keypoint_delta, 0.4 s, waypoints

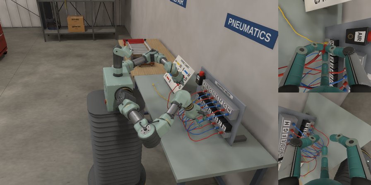R 390 785 972, 60 79 14, -77 61 -18, 32, tips 0 -24 146, 21 12 147, -20 12 147. L 390 849 1563, 51 75 42, 50 -66 56, 9, tips 0 10 142, 13 -5 144, -13 -6 144. Base. Camera 1112, 2 52 85, 100 -4 0

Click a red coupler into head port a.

R500500500497502499504497501t500500501i500500500m500500500 L534491451540485455546477475t500499500i482502491m517503491 B500500500
